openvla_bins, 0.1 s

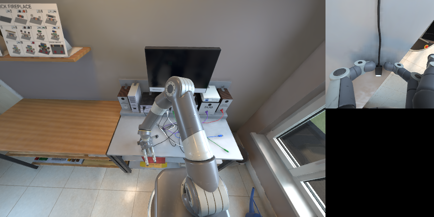R -137 342 921, -6 71 70, 38 67 -64, 20, tips 0 -23 158, 30 124 157, 0 20 160, -30 125 157. Base. Camera 921, 0 -68 -74

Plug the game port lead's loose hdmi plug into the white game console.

128 129 128 128 128 128 34 128 128 128 128 128 128 128 128 128 128 128 128 128 128 128
